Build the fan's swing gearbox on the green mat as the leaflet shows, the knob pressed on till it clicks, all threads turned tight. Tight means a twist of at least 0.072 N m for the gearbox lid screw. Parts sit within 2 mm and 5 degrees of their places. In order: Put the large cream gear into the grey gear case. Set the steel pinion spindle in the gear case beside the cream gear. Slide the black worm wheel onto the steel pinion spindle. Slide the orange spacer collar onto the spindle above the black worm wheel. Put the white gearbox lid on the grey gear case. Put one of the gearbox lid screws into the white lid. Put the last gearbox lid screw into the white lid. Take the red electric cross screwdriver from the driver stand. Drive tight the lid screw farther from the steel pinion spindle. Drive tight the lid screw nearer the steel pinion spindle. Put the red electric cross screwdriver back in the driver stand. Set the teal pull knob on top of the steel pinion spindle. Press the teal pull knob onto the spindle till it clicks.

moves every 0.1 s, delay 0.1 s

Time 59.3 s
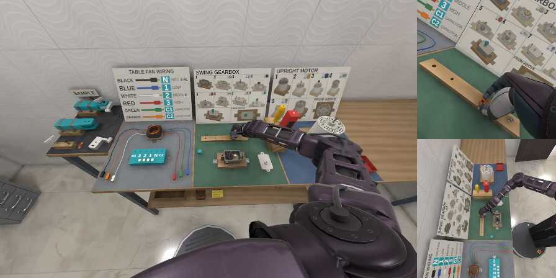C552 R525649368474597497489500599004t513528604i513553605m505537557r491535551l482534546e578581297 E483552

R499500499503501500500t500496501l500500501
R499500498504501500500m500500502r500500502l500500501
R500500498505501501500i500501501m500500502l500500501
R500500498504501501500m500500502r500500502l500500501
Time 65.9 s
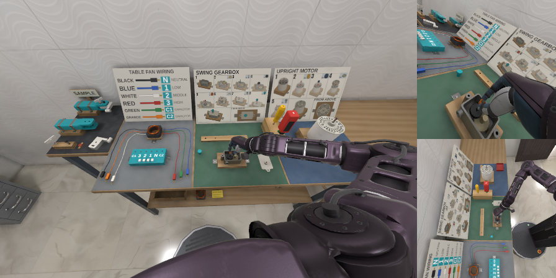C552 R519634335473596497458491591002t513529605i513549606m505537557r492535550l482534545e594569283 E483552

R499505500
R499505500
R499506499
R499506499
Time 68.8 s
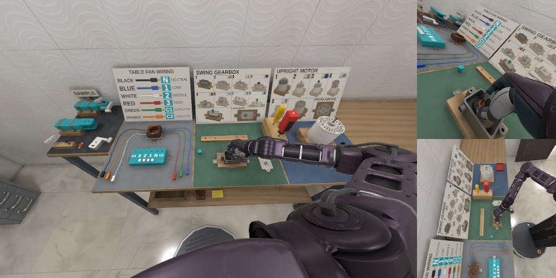C552 R519638335473596497458491590011t513523604i513556605m506537560r492533554l482532550e594571283 E483552

R499465499m500499501
R499474500
R499486500
R499494500500499501500
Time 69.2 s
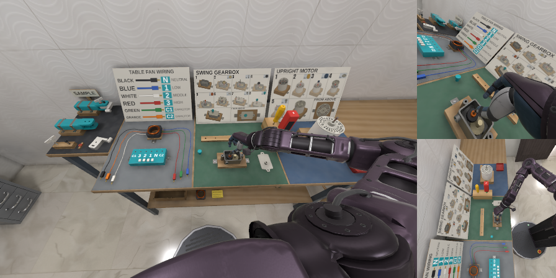C552 R519625335473596497459491591010t513523604i513556605m506537562r492533555l482532550e596565282 E483552

hold
R499500499500500500500
hold
hold
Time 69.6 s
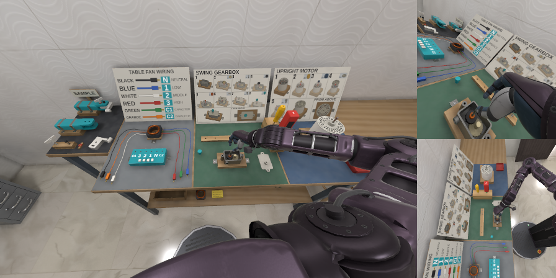C552 R519624334472596497458491590010t513523604i513555605m506536562r492533555l482532550e596564282 E483552

hold
R499500500
Rt500498501i500503501m499500502
Rt500490502i500512502m499499511r500499507l501500502
Rt500478501i501521501m498512530r499505528l502497515
Rt500471499i503525499m498539539r498525544l499513536
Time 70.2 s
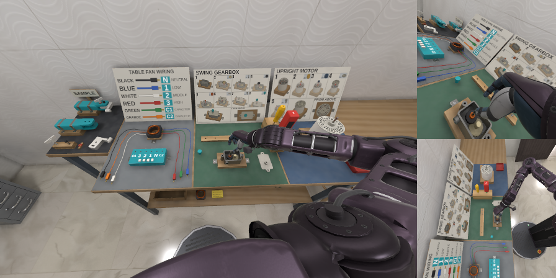C552 R519624334472596497458491590019t513518606i513563607m505535569r492532559l482532551e596564282 E483552

Rt500476497i503520497m499551529r499548539l494543537
Ri504513497m499541512r501550519l492553521
Rm500521501r498529504l496539502
Rr499515498l499519494
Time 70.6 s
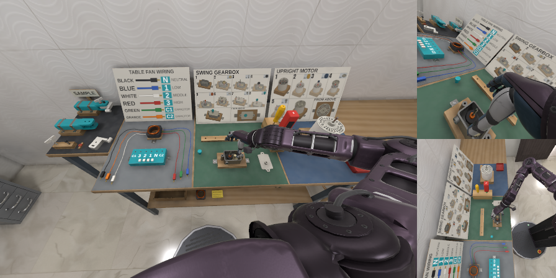C552 R519624334472596497458491590081t513491604i517587604m503586605r491580604l476576591e596564282 E483552

Rt500499500r499507499l500508496
hold
R501500499500498500500t500514501i500486501m500490500r500491499l500491504
R507503499501494499500t500513501i500483501m500487500r500489499l501491504
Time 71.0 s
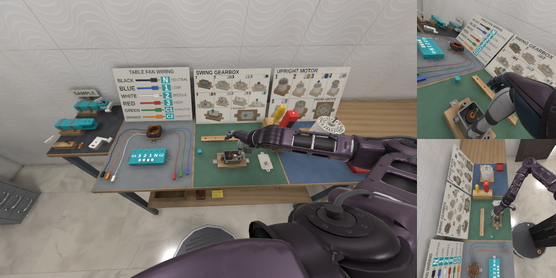C552 R519624334472596497458491590081t512490603i518588604m503589605r490589603l476587586e596564282 E483552

R514506498502489498500t500514500i500485500m500488500r500490499l501491504
R521508497502483497500t500511500i500487500m500488500r500488500l500490502
R525509497502480496500t500513500i500487500m500488500r500487500l500485501
R528509498503479496500t500513500m500488500r500488500
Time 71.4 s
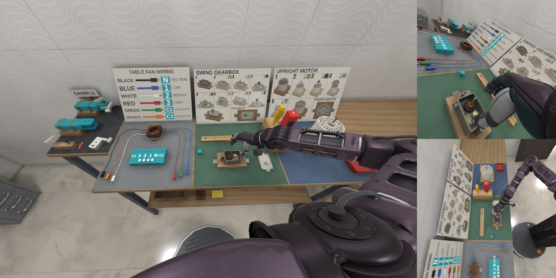C552 R526627334476597494442491581049t513508604i518568605m503572605r490573602l477572592e598561280 E483552

R527509498503478496500t500505500i500495500m500489500r500490500l500497499
R527510498503478496500t500503500i500498500m500495500r500495500l500498500
R530511497504475496500t500503500m500497500r500496500l500498500
R534512496504472496500t501510498i500495499m500499499
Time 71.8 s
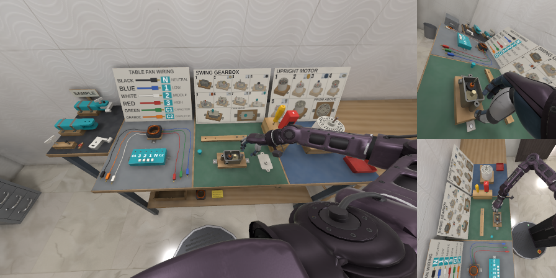C552 R538631333484598492420492559031t513516605i518560605m503561605r490562602l477564592e599558278 E483552

R535512496504470496500t500502500i500500501m500499500
R535513496504470495500t501511497i500494499m500496499
R535513496504471495500t499497501i500502501m500500501
R534513496504472495500i500502500
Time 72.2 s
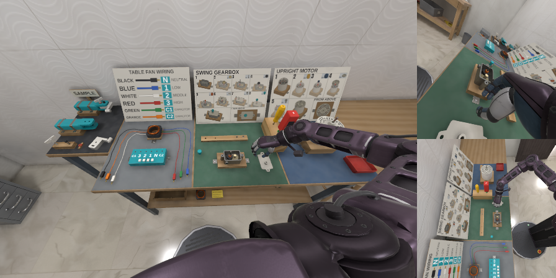C552 R554637331493600493402495521020t513525603i518556605m503558605r490560602l477562592e599560278 E483552

R526510497503478496500
R518507497502485497500
R508503498501492498500t500499500
R502501499
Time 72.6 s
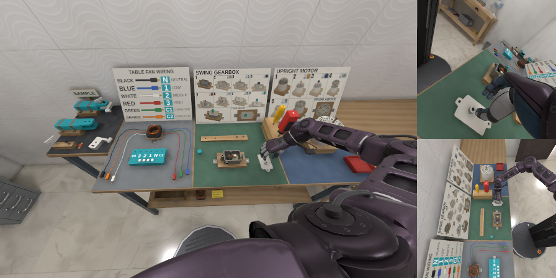C552 R564640330499600496400498494027t512520605i518559605m503560606r490560602l477562592e597563280 E483552

hold
hold
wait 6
R500505500
R499512500
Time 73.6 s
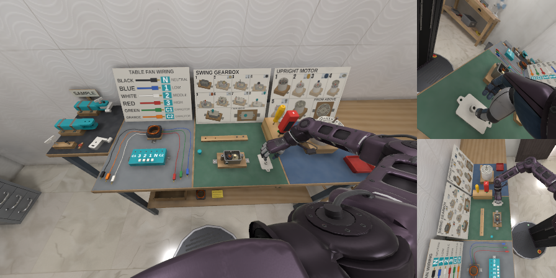C552 R564641330500600496400499492028t512519605i518560605m503560606r490560602l477562592e597563281 E483552

R499519499
R499522499
R499520499
R499514500
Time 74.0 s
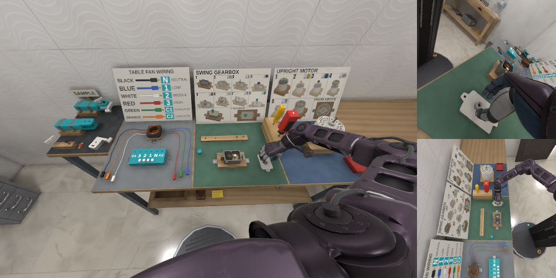C552 R564647330499600496400499492028t512519605i518560605m503560606r490560602l477562592e595567282 E483552

R499507500
hold
hold
Rt500505500i500495500m500494500r500495500l500495500
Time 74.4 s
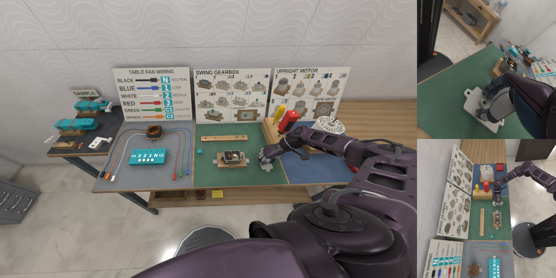C552 R564652330499600496400499492028t512519605i518560605m503560606r490560602l477562592e594570283 E483552

hold
Rt500505500i500495500m500494500r500495500l500495500
Rt500504500i500495500m500494500r500495500l500495500
Rt500504500i500495500m500494500r500495500l500495500
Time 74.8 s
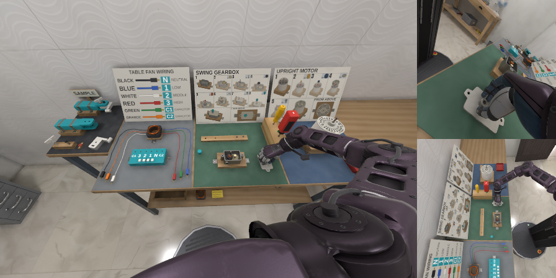C552 R564651330500600496400499492017t512524605i518554605m503554606r490555602l477556592e594570283 E483552

Rt500504500i500495500m500494500r500495500l500495500
Rt500505500i500495500m500494500r500495500l500495500
Rt500500499m500499499r500495500l500495500
Rt501506498i500498499m501498498r500494500l500494500
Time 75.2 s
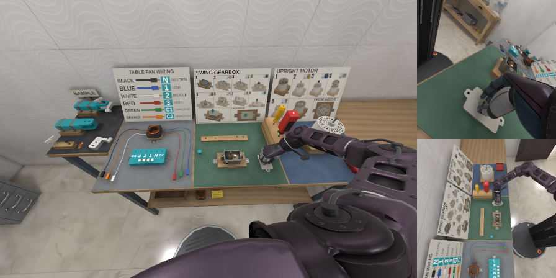C552 R564651330500600496400499492010t512526605i518550606m503549607r490549602l476550592e594570283 E483552

Rt501510497i500497498m501497498
Rt501509498i500498499
Rt500506498m500497499
Rt500505499
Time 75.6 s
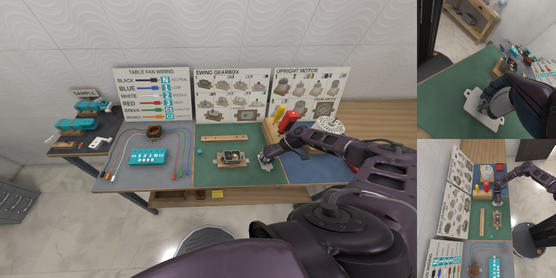C552 R564651330500600496400499492009t513527604i518550605m503549606r490544602l476545592e594570283 E483552

hold
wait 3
R499499500
hold
hold
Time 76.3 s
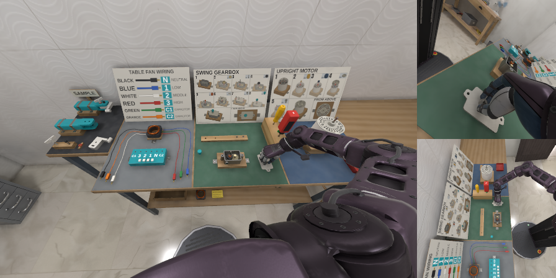C552 R564651330500600496400499492010t513527605i518549606m503549606r490543602l476545592e594570283 E483552

hold
R499493499500501499500
R499485499500503499500
R499471500500505500500
R498460500500507500500
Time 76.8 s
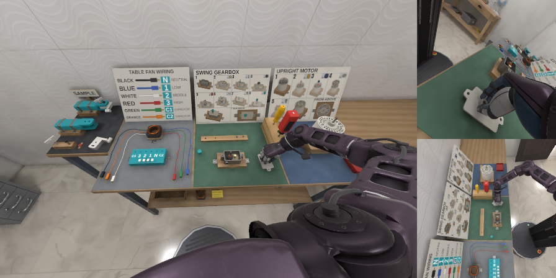C552 R564649330500600496400500494010t513527605i518549606m503549606r490543602l476545592e595568282 E483552

R494455500500509500500
R488457500500512500500t500507498
R484468501500517501500
R483482501500521501500t500509498i499496499m500495499r500499500l501499500
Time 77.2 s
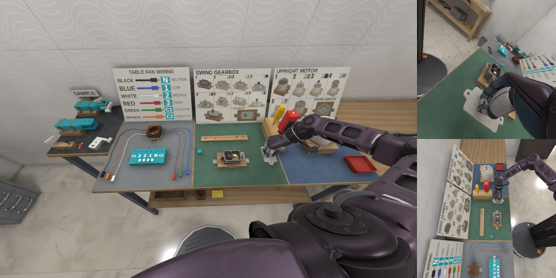C552 R562632330500600496400500507010t513527605i518549606m503549606r490543602l476545592e599557277 E483552

R481492501500523500500
R478495501500523500500t500507498
R475498502500523500500t500508497i500495498
R474499502500524500500
